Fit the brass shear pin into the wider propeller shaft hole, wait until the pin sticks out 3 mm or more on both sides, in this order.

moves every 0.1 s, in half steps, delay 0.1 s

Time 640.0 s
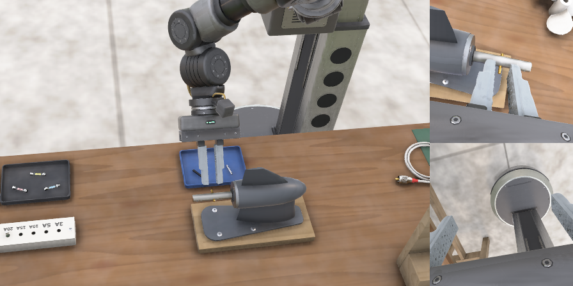C550 R470695561500600500484500599110e510625621 L515734429511569429401500485016e543637468

L493454541
L496468528
L497482515
L499492506
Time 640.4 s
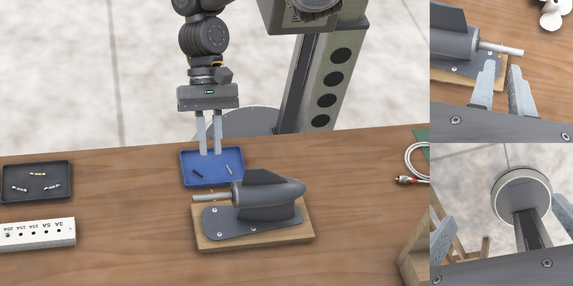C550 R470695561500600500484500599110e510625621 L514726436511569429401500485016e543632473

hold
hold
hold
hold
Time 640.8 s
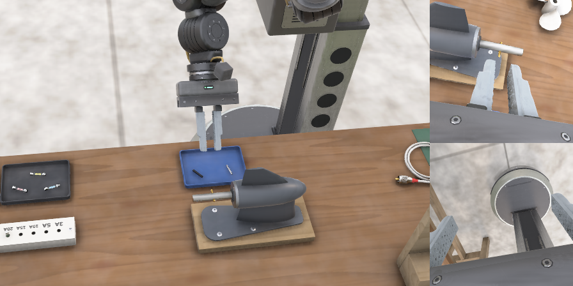C550 R470695561500600500484500599110e510625621 L514725437511569429401500485016e543631474

hold
hold
hold
hold
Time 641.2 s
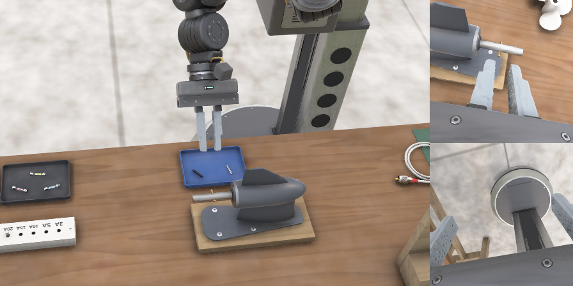C550 R470695561500600500484500599110e510625621 L514725437511569429401500485016e543631474

hold
hold
hold
hold
